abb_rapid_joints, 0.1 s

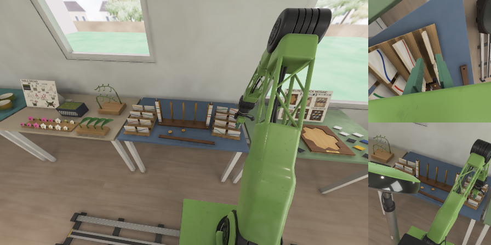R joints 12 43 116 0 21 -91, 759 -143 862, 0 0 -100, -98 19 0, 28. Torso joints 663. Base. Camera 22 204 1588, 71 8 -70, 11 -99 0
MoveAbsJ [11.5,43.0,115.8,-0.1,21.3,-90.6], vmax, fine, tool0;
g_MoveTo 27.8;
Set_torso [662.8];
Set_base [0.0,0.0,0.0];

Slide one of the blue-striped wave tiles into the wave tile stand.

MoveAbsJ [11.8,44.5,115.8,-0.2,19.8,-93.3], vmax, fine, tool0;
